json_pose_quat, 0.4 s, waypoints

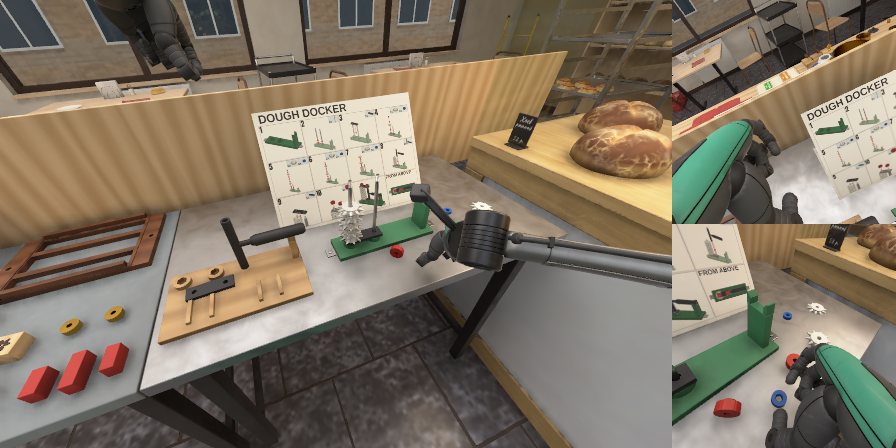R 600 -101 30, 24 35 -91, 81 -58 -1, 19, tips 17 23 106, 17 70 108, 7 43 74, -10 40 66, -22 40 60. L 596 293 362, 13 -23 -96, -87 -50 0, 30, tips 15 -16 107, 16 -78 108, 7 -43 74, -10 -40 66, -21 -39 59. Base. Head 10 24. Camera 212 16 419, 75 16 -64, 17 -98 -5
{"right": {"position": [0.600, -0.101, 0.030], "rotation": [0.102, -0.868, -0.447, -0.191], "gripper": 0.019, "thumb": [0.017, 0.023, 0.106], "index": [0.017, 0.070, 0.108], "middle": [0.007, 0.043, 0.074], "ring": [-0.010, 0.040, 0.066], "little": [-0.022, 0.040, 0.060]}, "left": {"position": [0.596, 0.293, 0.362], "rotation": [0.066, 0.857, -0.498, 0.117], "gripper": 0.030, "thumb": [0.015, -0.016, 0.107], "index": [0.016, -0.078, 0.108], "middle": [0.007, -0.043, 0.074], "ring": [-0.010, -0.040, 0.066], "little": [-0.021, -0.039, 0.059]}, "base": [0.000, 0.000, 0.000], "head": [0.174, 0.418]}

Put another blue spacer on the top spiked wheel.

{"right": {"position": [0.611, -0.103, 0.001], "thumb": [0.016, 0.023, 0.106], "little": [-0.021, 0.040, 0.060]}, "left": {"rotation": [0.065, 0.858, -0.497, 0.117], "middle": [0.007, -0.044, 0.073], "ring": [-0.010, -0.040, 0.065]}, "head": [0.172, 0.419]}
